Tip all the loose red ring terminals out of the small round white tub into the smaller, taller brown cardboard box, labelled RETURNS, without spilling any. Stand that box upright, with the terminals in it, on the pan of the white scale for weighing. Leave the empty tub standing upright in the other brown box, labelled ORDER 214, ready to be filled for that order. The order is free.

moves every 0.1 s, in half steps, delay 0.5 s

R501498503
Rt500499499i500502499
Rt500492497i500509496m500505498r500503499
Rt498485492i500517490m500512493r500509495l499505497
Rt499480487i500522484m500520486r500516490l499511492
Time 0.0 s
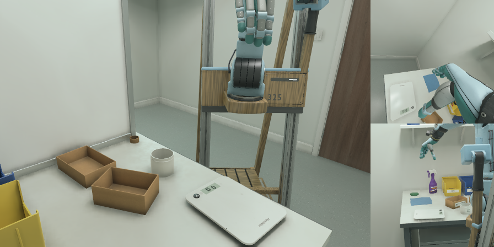C521 R535509393500600500501500400096t515488623i521606624m504606625r487607622l472604602e559445511

Rt500484488i500517487m500515489r500517488l498518484
Rt499490490i500510490m500510491r500511491l499513487
Rt501496495m500506495r500507494
Rm500504496r500506495l499505494
Rt501500500i500498501m500501500r500502498l499503497
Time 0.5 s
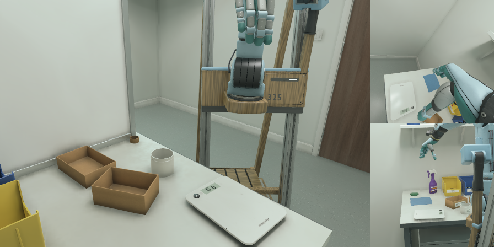C521 R535509393500600500501500400096t515481620i521612622m504611623r487610620l472605602e559445511

R496502492496502501500t500501501i500497502m500499501l500501500
R491506481492506500500t500505504i500495503m500498502r500496503l501496505
R482516457482514498500t500503503i500496503m500497502l501498503
R471526432472526495500t500504503i500498502m500499501r500495504l501496504
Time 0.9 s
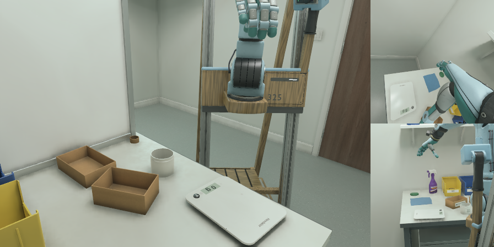C521 R535509393500600500501500400096t514464607i521630608m504628610r487627608l470622587e559445511

R460536414463536492500t500509506i500495503m500497501r500496503l501497503
R452542407456546486500t500501501i500498501m500497502r500498502l501498502
R446544412453554481500t500502502i500496504m500496504r500497503l500499501
R440548425455560477500m500497504r500497503l500499501
